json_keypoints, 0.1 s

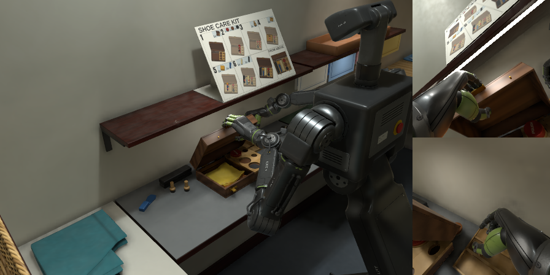R 628 -123 80, 0 56 -83, 97 21 15, 22, tips 15 21 124, 15 73 125, 7 44 74, -10 40 66, -22 39 60. L 502 75 209, 81 -1 -59, -59 0 -81, 51, tips 15 -14 124, 21 -79 125, 4 -80 125, -13 -80 122, -27 -82 109. Base. Camera -476 974 913, 69 -54 -48, -64 -77 -6
{"right": {"points": [627.4, -189.7, 179.9, 607.5, -127.0, 77.3, 648.2, -118.2, 83.5], "thumb": [15.2, 21.1, 124.3], "index": [15.0, 72.7, 125.2], "middle": [6.6, 43.7, 74.5], "ring": [-9.9, 40.3, 65.8], "little": [-21.6, 39.0, 59.7]}, "left": {"points": [405.2, 76.6, 279.8, 481.0, 75.3, 180.4, 522.9, 75.5, 237.3], "thumb": [15.0, -14.2, 124.1], "index": [21.3, -79.5, 125.4], "middle": [4.0, -80.3, 125.3], "ring": [-12.6, -80.2, 121.8], "little": [-27.3, -82.0, 108.9]}, "base": [0.0, 0.0, 0.000]}

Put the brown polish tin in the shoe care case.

{"right": {"points": [627.5, -189.5, 179.8, 607.5, -126.9, 77.2, 648.1, -118.1, 83.3], "thumb": [14.9, 21.6, 124.3], "index": [15.4, 72.8, 125.8], "middle": [5.8, 44.0, 73.7], "ring": [-9.9, 40.3, 65.9], "little": [-21.4, 39.0, 59.7]}, "left": {"points": [394.3, 76.1, 268.8, 469.5, 75.0, 169.0, 511.3, 75.1, 224.9], "thumb": [15.1, -13.8, 124.6], "index": [20.5, -78.8, 125.4], "middle": [4.1, -78.6, 125.1], "ring": [-12.6, -79.8, 121.7], "little": [-27.1, -82.5, 109.0]}, "base": [0.1, 0.0, 0.000]}
